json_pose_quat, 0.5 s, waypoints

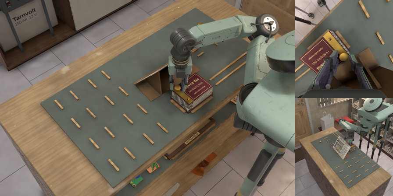R 540 26 103, 1 0 -100, 70 71 1, 33. Base. Camera 19 752 1198, 41 -44 -80, -73 -68 -1
{"arm": {"position": [0.540, 0.026, 0.103], "rotation": [0.002, 0.379, 0.925, 0.003], "gripper": 0.033}, "base": [0.000, 0.000, 0.000]}

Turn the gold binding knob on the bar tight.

{"arm": {"position": [0.539, 0.026, 0.104], "rotation": [0.004, -0.162, 0.987, 0.003]}}
